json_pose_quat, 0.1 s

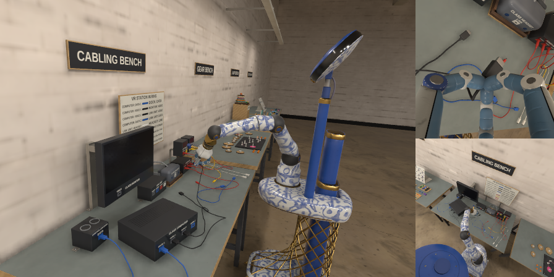R 556 304 210, 44 -31 -84, -15 -95 27, 0, tips 0 -8 134, 5 3 131, -6 7 135. Base. Camera 98 1579 702, 30 -92 -24, -95 -32 6
{"arm": {"position": [0.556, 0.304, 0.210], "rotation": [0.154, 0.958, -0.042, 0.238], "gripper": 0.000, "thumb": [0.000, -0.008, 0.134], "index": [0.005, 0.003, 0.131], "middle": [-0.006, 0.007, 0.135]}, "base": [0.000, 0.000, 0.000]}

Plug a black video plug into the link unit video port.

{"arm": {"gripper": 0.026, "thumb": [0.000, 0.016, 0.112], "index": [-0.020, -0.012, 0.102], "middle": [0.021, -0.012, 0.098]}, "base": [0.000, 0.030, -0.002]}
